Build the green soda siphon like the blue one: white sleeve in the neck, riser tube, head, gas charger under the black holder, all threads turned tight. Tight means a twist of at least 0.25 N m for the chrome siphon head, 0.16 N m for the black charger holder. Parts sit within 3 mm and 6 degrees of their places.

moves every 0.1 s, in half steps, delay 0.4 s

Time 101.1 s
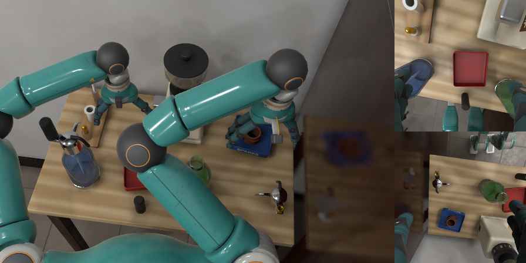C559 R545694365500600499400500495126t500425646i512574647m488574647e481667342 L460730401500600500600500505126t500575645i512426647m488426647e395689369

hold
R500490494504504495500
R500476485508512486500
R499460475514522475500e473524486
R498446464518528466500e471544500
R498434458519534456500e476562518
R495424453518542447500e483572530
R494418450515546442500e492568535
R493416448510546438500e503558538
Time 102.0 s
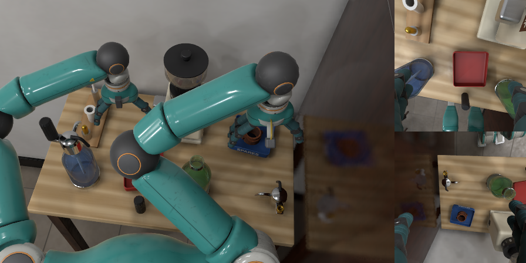C559 R545689362511599505401511504126t500425646i512574647m488574647e477669340 L460729401500600500600500505126t500575645i512426647m488426647e395689369

R493418448502546438500e514556546
R490420449495548438500e524554553
R486424448489550438500e538550561
R479428446480552442500e539550558
R456450452470554460500
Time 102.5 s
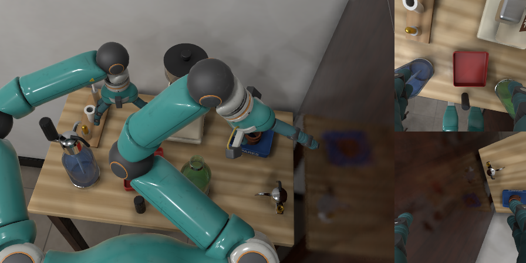C559 R545666348565576503431557545126t500425646i512574647m488574647e474686347 L460729401500600500600500505126t500575645i512426647m488426647e395689369

R431478457467558486500
R414506466471564512500
R409524475482570532500
R412528480491576543500
R416524481497582545500
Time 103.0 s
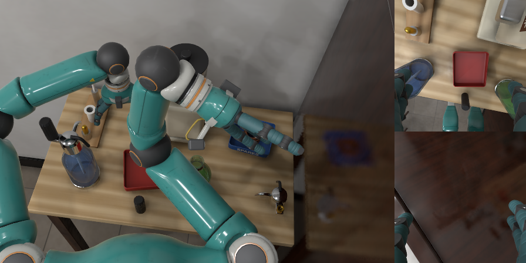C559 R537647333583535457490586550126t500425646i512574647m488574647e482700361 L460730401500600500600500505126t500575645i512426647m488426647e395689369

R415518483506584542500e569486541
R412518488516584538500e594482549
R417522505525562528500e602478545
R430530525532530512500e618466539
R440534534536510498500e628444525 Le500502500
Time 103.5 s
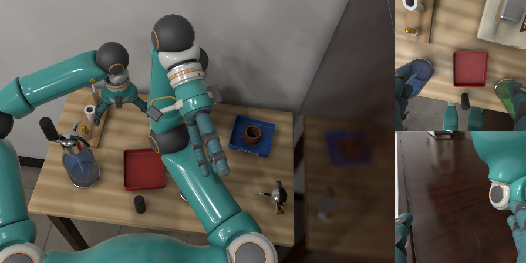C559 R514652326532542415494590543126t500425646i512574647m488574647e492701369 L460730401500600500600500505126t500575645i512426647m488426647e395689369

R463528533531500495500e623428507
R486522527525494495500e611424491
R495520525521492494500e601416476
R495518525521490494500e587406459
R493518525521490494500e575400443
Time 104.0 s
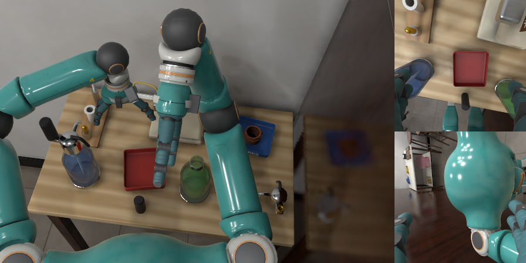C559 R491659329487563424502577564126t500425646i512574647m488574647e520693380 L460730401500600500600500505126t500575645i512426647m488426647e395689369

R492520527523492494500e560398430
R496526534530494496500e547406424
R500534542538496497500e530432440
R501540546543496496500e514466467
R502542551547498497500e510490488
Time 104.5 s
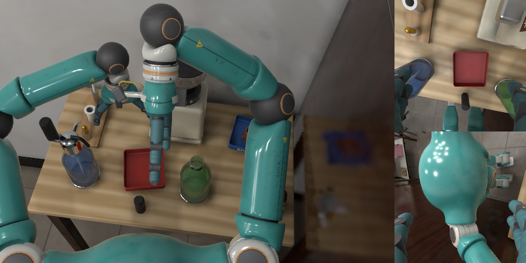C559 R488666337498580439501561580126t500425646i512574647m488574647e545670372 L460730401500600500600500505126t500575645i512426647m488426647e395689369

R504546551552502499500
R505542545549506502500
R506534535539506503500
R504522522527504502500
R501508511
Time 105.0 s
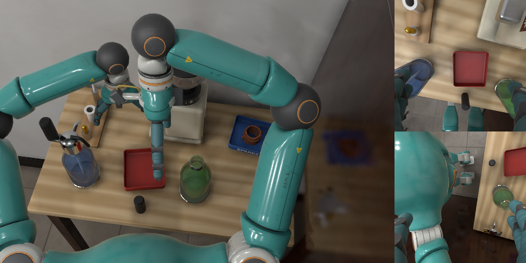C559 R488677350502596473499527596126t500425646i512574647m488574647e553655359 L460730401500600500600500505126t500575645i512426647m488426647e395689369

hold
R500500500
hold
R501496498e498504506 L500494500
R499482496e487508521 L500480500e502494501
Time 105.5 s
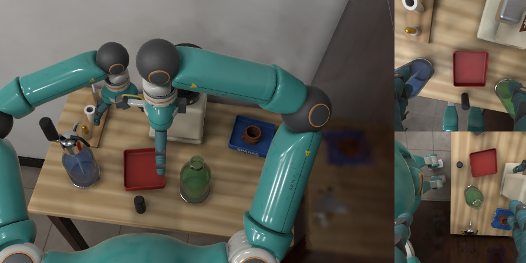C559 R489683358500600499502501600126t500425646i512574647m488574647e557655358 L460730401500600500600500505126t500575645i512426647m488426647e395689369

R499466496502502501500e481500528 L501464498502500501500e504484499
R499452498e486478513 L501450498e506468495
R501444496502500501500e492456493 L501440498502500501500e507458492
R501446496e498450485 L501444498e507456490
R499454496e500454485 L501454498e506456487
R501462498e500460487 L500462500500500500500e504460487
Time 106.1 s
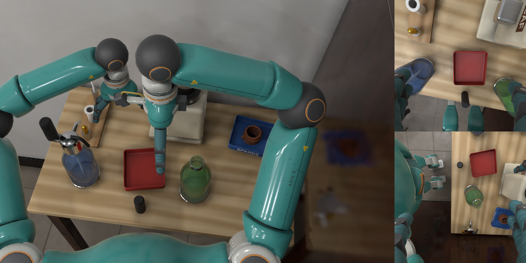C559 R489680357500600499503501600126t500425646i512574647m488574647e555656361 L460726401500600501600500505126t500575645i512426647m488426647e395687369

R500466500e501462488 L500464500e504462487
R500466500e500462487 L500464500e507462483
R500462500e501460484 L500464500e508458479
R501468504e501464484 L499474502e509460478
R499486510498500499500e504476487 L499494504498500499500e510476480
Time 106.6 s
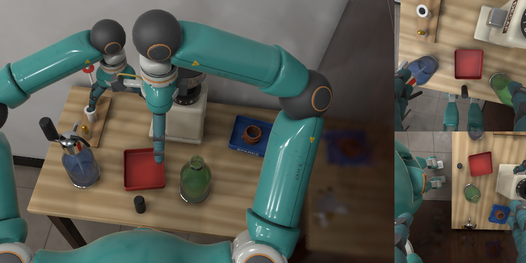C559 R490665356499600501503500600126t500425646i512574647m488574647e554644358 L460711401500600502600500505126t500575645i512426647m488426647e397675366

R499504512496500499500 L499508504496500499500
R500508508 L499510502
L499508502
hold
hold
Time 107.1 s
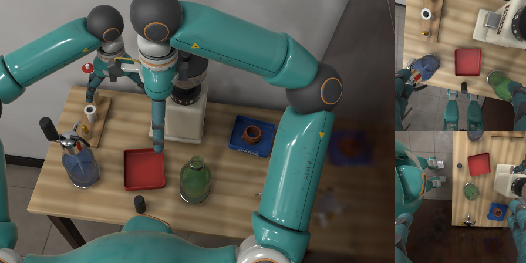C559 R490657356500600500503500600126t500425646i512574647m488574647e555634354 L460703401500600502600500505126t500575645i512426647m488426647e400665361

B500501498
B498504491
B496510479
B494516465
B492522453
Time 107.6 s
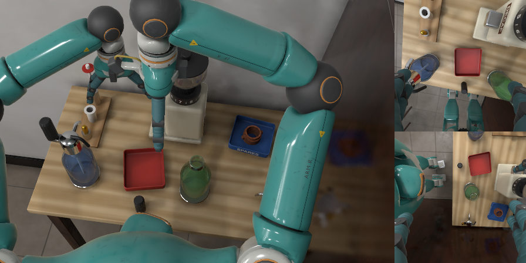C559 R489658357500600499503501600126t500425646i512574647m488574647e555635355 L460704401500600500600500505126t500575645i512426647m488426647e400666361

B490527442
B489531434
B489534429
B489535426
B489535425
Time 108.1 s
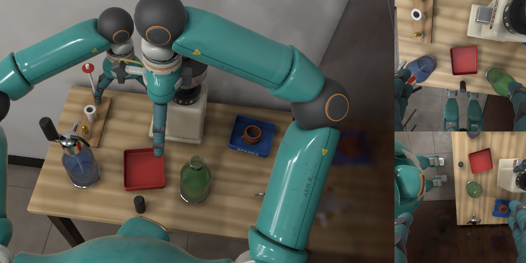C559 R491658353500600499513501599126t500425646i512574647m488574647e556635344 L466704400500600500600500495126t500575645i512426647m488426647e402665366

B489534427
B489532432
B490529439
B492524448
B493519458
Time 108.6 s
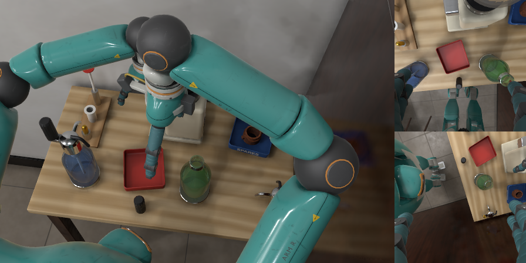C559 R493658342499600499539501592126t500425646i512574647m488574647e553635316 L481704393500600500595500469126t500575645i512426647m488426647e411665377

B495513471
B497507485
hold
hold
hold
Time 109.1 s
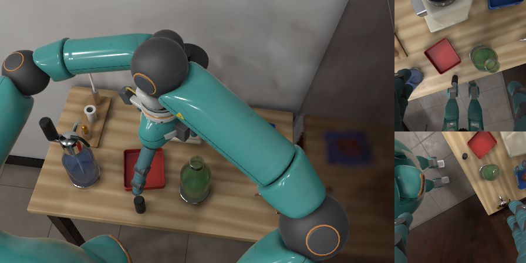C559 R492658333499600499557501582126t500425646i512574647m488574647e545635294 L491704386501600500587499450126t500575645i512426647m488426647e420665385

hold
hold
L487510509t500496500i500504500m500504500e484494504
L473520519t500488500i500512500m500512500e466492509
L458530529500496500500t500488500i500512500m500512500e452502515
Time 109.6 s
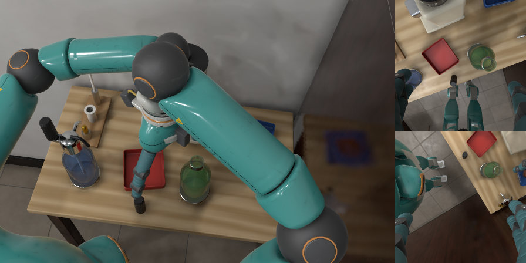C559 R492658331499600499560501580126t500425646i512574647m488574647e544635291 L493704384501600500585500447126t500575645i512426647m488426647e421665385

L446540536500490500500t500490500i500511500m500511500
L435548543500480500500t500493500i500511500m500511500
L427554549500468500500t500494500i500511500m500511500
R500500500 L424558553500460500500t500495500i500511500m500511500
L424560553500456500500t500494500i500511500m500511500
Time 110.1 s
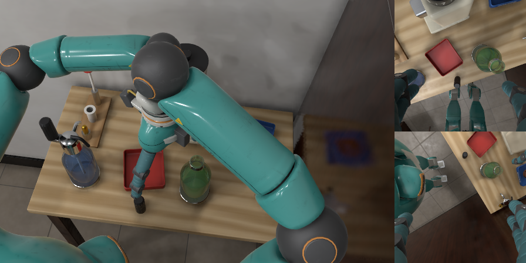C559 R492658331499600499560501580126t500425646i512574647m488574647e544634291 L489707387501600500585500447116t500567646i512434647m488434647e414665387

L424560553500452500500t500493500i500511500m500511500
L424560553499450502500t500492500i500511500m500511500
L426560553499448502500t500491500i500512500m500512500
L426560553500448500500t500491500i500505500m500505500
L426558553500450500500t500491500i500505500m500505500
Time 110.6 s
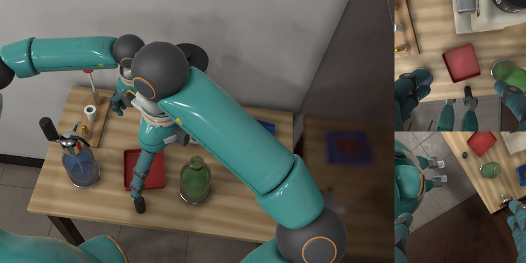C559 R492658331499600499560501580126t500425646i512574647m488574647e544635291 L468723401501600500597499476086t500555646i512452647m488452647e394672391

L424558553500452500500t500491500i500503500m500503500
L423558555500456500500t500500499i500502499m500502499
L424554553500462500500t500492498i500509498m500509498
L432548547502470501500t500496500i500501500m500501500
L442542539502480501500t500495500
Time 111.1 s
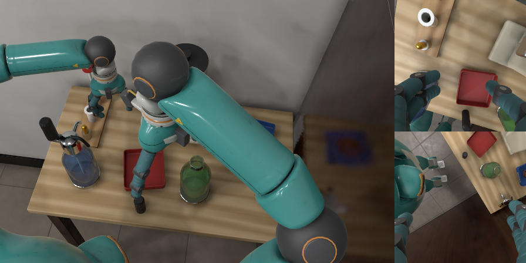C559 R492658331499600499560501580126t500425646i512574647m488574647e544635291 L448739415500600500597500523060t500542646i512465647m488465647e378679390

L455532531
L466522523500498500500
L482512511t500499500
L495504503
hold
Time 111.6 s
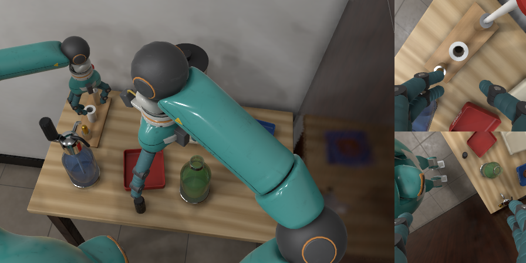C559 R492658331499600499560501580126t500425646i512574647m488574647e544635291 L431752427500600500585500552047t500535645i512470646m488470646e367683388

hold
hold
L502516509
L503532518
L502546515
L502550509
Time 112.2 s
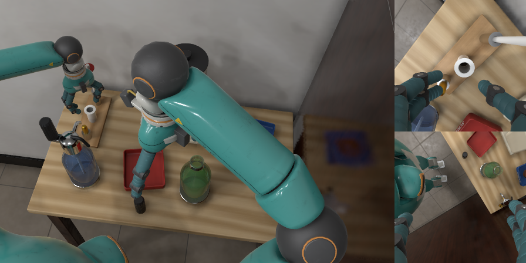C559 R492658331499600499560501580126t500425646i512574647m488574647e544635291 L425756431501600500584500554048t500533645i512468647m488468647e366684387

L501546502
L500534500
L500518500
hold
hold
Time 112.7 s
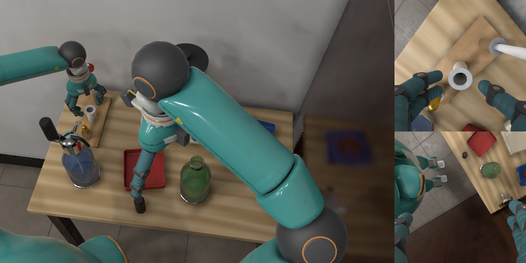C559 R492658331499600499560501580126t500425646i512574647m488574647e544635291 L425765434500600500584500554048t500533645i512468647m488468647e369689388

hold
Lt500495500i500505500m500505500
hold
Lt500495500i500505500m500505500
Lt500495500i500505500m500505500
Lt500495500i500505500m500505500
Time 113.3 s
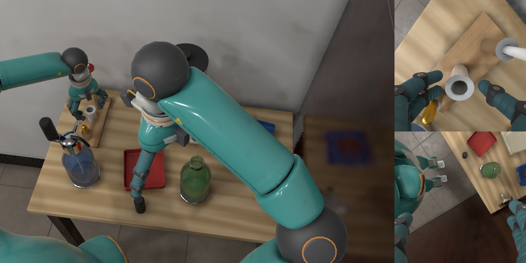C559 R492658331499600499560501580126t500425646i512574647m488574647e544635291 L425770435500600500584500554048t500533645i512468647m488468647e370692388

Lt500495500i500505500m500505500
Lt500495500i500505500m500505500
Lt500495500i500505500m500505500
Lt500495500i500505500m500505500
Lt500499500i500501500m500501500
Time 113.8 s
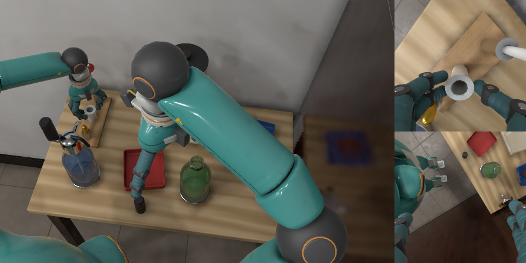C559 R492658331499600499560501580126t500425646i512574647m488574647e544635291 L425770435501600500584500554031t500525645i512476647m488476647e370692388

Lt500496498i500504498m500504498
Lt500491496i500507497m500507497
Lt500487495i500510497m500510497
Li500509497
L500492500
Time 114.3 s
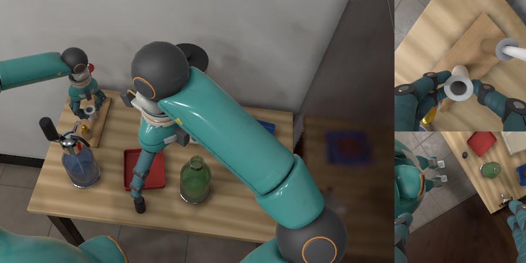C559 R492658331499600499560501580126t500425646i512574647m488574647e544635291 L425770435500600500584500554024t500521646i512480647m488480647e370692388

L500478500m500509497
L502462501
R500498500e500492494 L502450501
R500496500e499488489 L508442494
R501490498e497486491 L518438482499500502500
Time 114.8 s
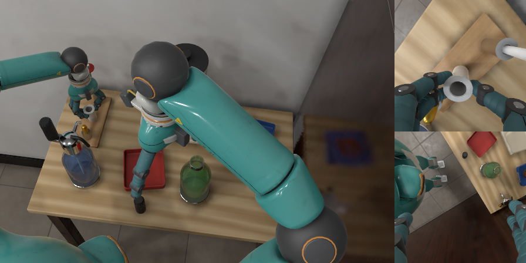C559 R492658331499600499560501580126t500425646i512574647m488574647e544635291 L425769434500600500584500554020t500518644i512482646m488482646e370691388

R501488498e493484489 L535440467e502484501
R500486500e491482489 L552446451e513478506
R499484502500498500500e490484493 L565452442
R498476499e489480486 L571448442
R501476498e489480486 L574454441
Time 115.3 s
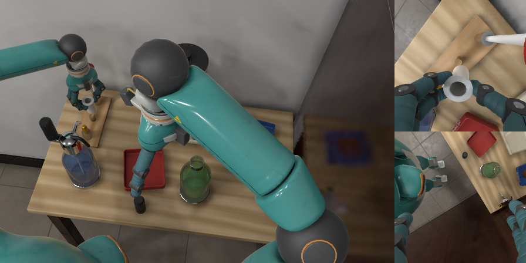C559 R492656331499600499560501580126t500425646i512574647m488574647e543633290 L428754432500600500584500554020t500518644i512482646m488482646e368685388

R501476498500498500500 L574458441500504500500
R503476497e492488491 L575458443500510500500
R504474493500498500500e491480483 L575460443498514499500
R508482486500498500500e496478472 L577460444498518499500
R511496478e507484462 L577458444501520498500
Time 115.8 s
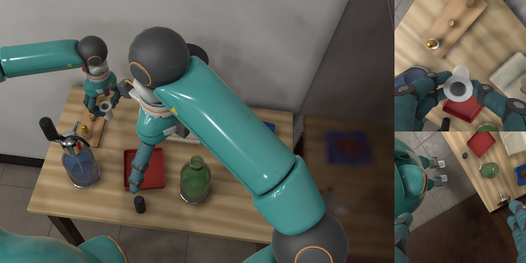C559 R492652331499600499559501581126t500425646i512574647m488574647e541627287 L444742418500600500584500554020t500518644i512482646m488482646e375680390

R516514475e517494463 L578462442500520500500
R516516474 L579460444500520500500
R514516475 L581460445498522499500
R513520479 L579466444498520499500
R510516480 L579466444501518498500
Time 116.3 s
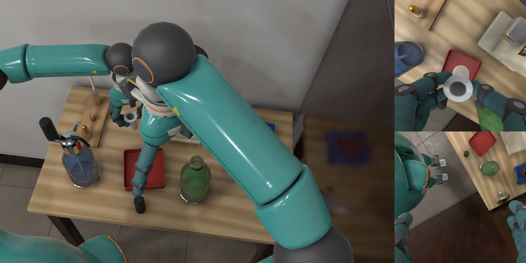C559 R494647328499600499558501582126t500425646i512574647m488574647e540623281 L466730401500600500592500540020t500518644i512482646m488482646e391676392

R510514480 L578470442501518498500
R510514482 L579474438500514500500
R511514484 L577480437500508500500
R508512486 L571488442
R506510487 L561494449
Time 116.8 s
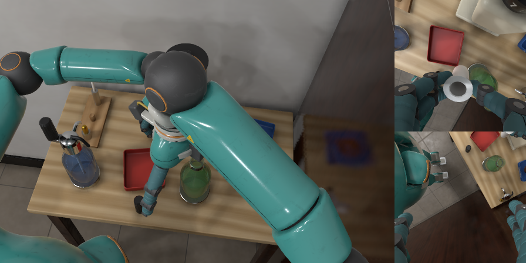C559 R498652321499600499558501582126t500425646i512574647m488574647e545625274 L488720385500600500598500522020t500518644i512482646m488482646e412672389

R505508491 L548498456
R504506493 L537500467
R504504495 L523500480
R501502496 L509500492
hold
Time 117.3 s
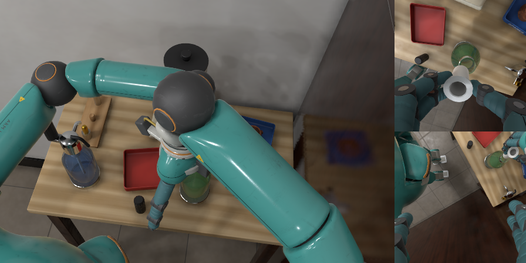C559 R500655317499600499558501582126t500425646i512574647m488574647e549627271 L506716371500600500599500517020t500518644i512482646m488482646e433669381

L500500500
L500500500
L498504506499500502500
L496510520498500506500
L496520528497500510500
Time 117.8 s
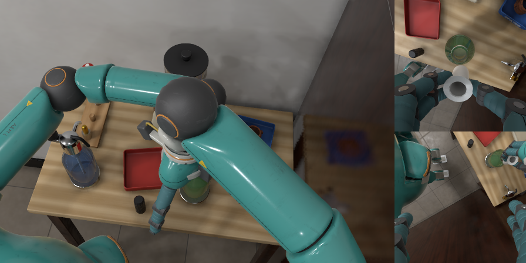C559 R500656316499600499558501582126t500425646i512574647m488574647e550627269 L511716366500600500599500517020t500518644i512482646m488482646e438669377

L496530528497500510500
L498532520500500508500
L500530508
L499526502
R500500500 L498528499
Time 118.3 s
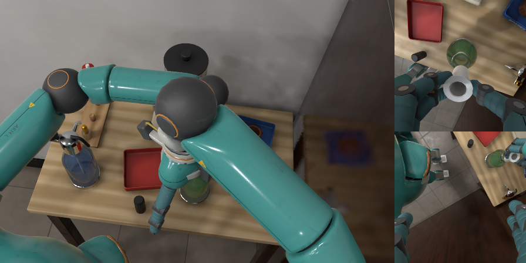C559 R500656316499600499558501582126t500425646i512574647m488574647e550627269 L511718370496600499598504517020t500518644i512482646m488482646e439670377

L500528500
L502528501
L500526500
L500524500
L500516500
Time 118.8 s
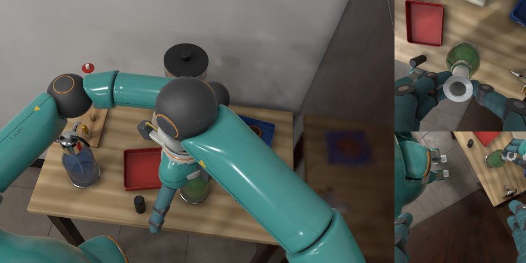C559 R500656316499600499558501582126t500425646i512574647m488574647e550627269 L510727372493600498598507517020t500518644i512482646m488482646e440674377

L500508500
hold
Lt500490497i500510497m500510497
hold
Lt500495499i500505499m500505499
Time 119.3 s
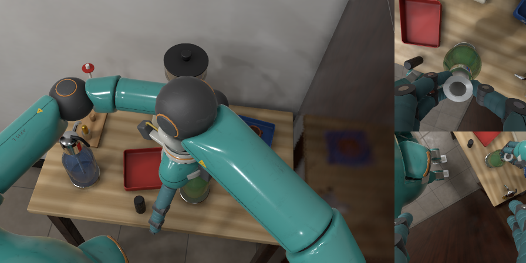C559 R500656316499600499558501582126t500425646i512574647m488574647e550627269 L510733372493600498598507517020t500518644i512482646m488482646e440678377

L500502500t500499500i500499500m500499500
L500504500t500501500i500498500m500498500
Lt500502499i500497500m500497500
L500506500t500503499i500496500m500496500
L500506500t500508500i500491500m500491500
L500508500t500511501i500486501m500490500
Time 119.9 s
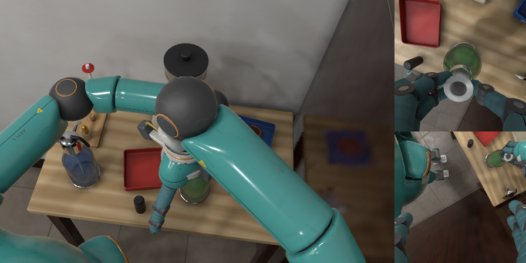C559 R500656316499600499558501582126t500425646i512574647m488574647e550627269 L510733372493600498598507517020t500519645i512482646m488482646e440678377

Li500484501m500492500
L500504500i500492501
L500502500i500499500
L498494499i500502500
L500480500
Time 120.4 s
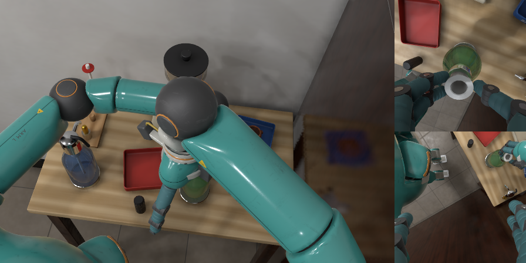C559 R500656316499600499558501582126t500425646i512574647m488574647e550627269 L510734372493600498598507517037t500527645i512474646m488473646e440678377

L500460500
L500444500i500501500
L489440509
L469450526
L448468547
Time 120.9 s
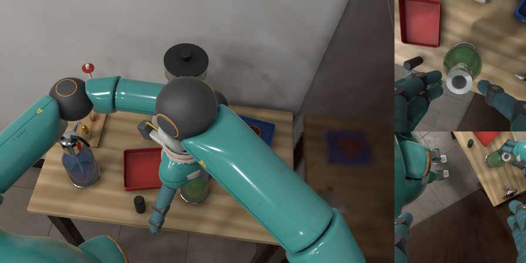C559 R500656316499600499558501582126t500425646i512574647m488574647e550627269 L510733372493600498598507517047t500532645i512467646m488469646e440678377

L431486563
L421500570
L418506574
L418506574500498500500
L418506572500494500500
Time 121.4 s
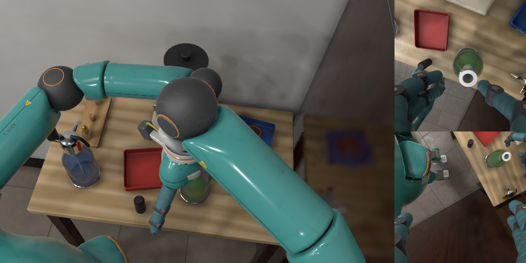C559 R501656316499600499558501582126t500425646i512574647m488574647e550627269 L504720378493600499598507517047t500532645i512468646m488469646e434671380

L420508572500488500500
L420508574501482498500
L420506574501476498500
L422504575501472496500
L422506575501470496500
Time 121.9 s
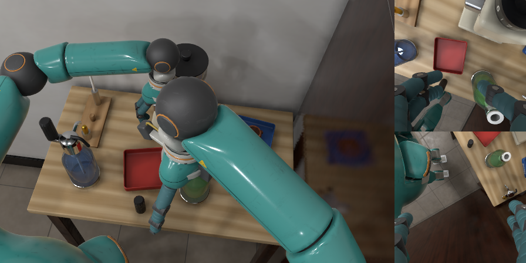C559 R500656316499600499558501582126t500425646i512574647m488574647e550627269 L484720395494600498598507518047t500532645i512468646m488469646e412672389

L422506575503470497500
L422506575502470499500
L421508577502472499500
L423508577503474497500
L425508576503476497500
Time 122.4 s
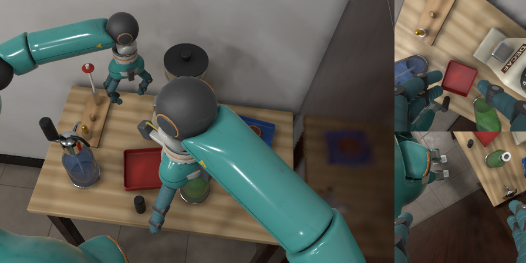C559 R500656316499600499558501582126t500425646i512574647m488574647e550627269 L463722415497600498592504538047t500532645i512468646m488469646e393673391

L431508571502480499500
L440506563502488501500
L451506552
L463504539
L476502524
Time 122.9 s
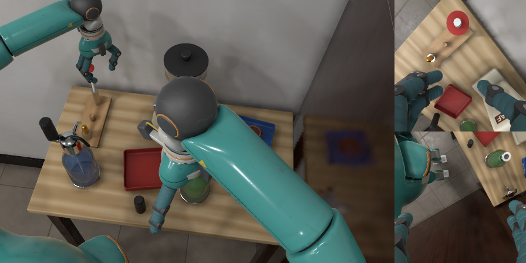C559 R500656316499600499558501582126t500425646i512574647m488574647e550627269 L439724438500600499578500563047t500532645i512468646m488469646e383674391

L491500510
hold
hold
hold
L502506501500498500500t500496500i500504500m500504500
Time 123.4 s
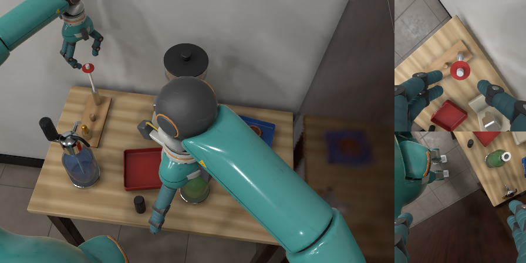C559 R500656316499600499558501582126t500425646i512574647m488574647e550627269 L427725451500600500574500567047t500532645i512468646m488469646e383675391

L501510502t500488500i500512500m500512500
L502514501t500488500
L502516501t500488500i500512500m500512500
L502518501t500498500i500502500m500502500
L500518500t500494498i500505499m500505499
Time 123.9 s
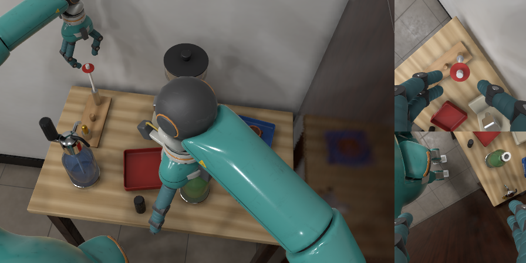C559 R500656316499600499558501582126t500425646i512574647m488574647e550627269 L427725451500600500574500567046t500532645i512468646m488469646e384675391

L500516500t500499500i500501500m500501500
L499516502t500494499i500504499m500504499
L500514500t500500501i500502501m500502501
L500512500t500498500i500502500m500502500
L500510500t500494497i500506498m500506498
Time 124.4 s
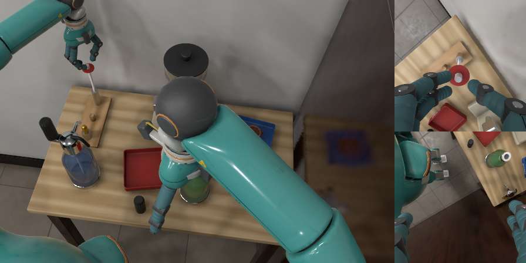C559 R500656316499600499558501582126t500425646i512574647m488574647e550627269 L428730451500600500574500567020t500518645i512481646m488482646e384677391

L500508500t500501500i500501500m500501500
Lm500499501
Lt500504502
Lm500498501
Lm500498501
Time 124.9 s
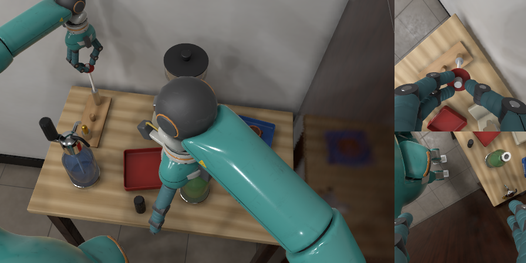C559 R500656316499600499558501582126t500425646i512574647m488574647e550627269 L427734452500600500574500567011t500514644i512485646m488486646e384679391

hold
L496502499502500501500m500498500
L494502498m500498500
R500500500
Lm500498501
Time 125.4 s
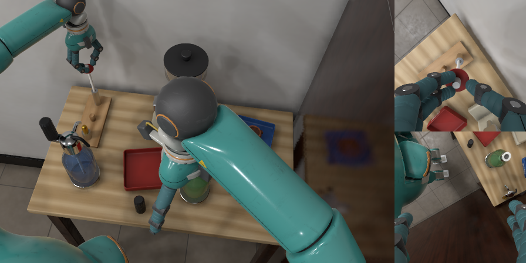C559 R500656316499600499558501582126t500425646i512574647m488574647e550627269 L427734451500600500574500567013t500516645i512486646m488486646e384679391

Lm500498501
hold
Lt500496500i500504500m500503500
Lt500495500i500505500m500505500
Lt500495500i500505500
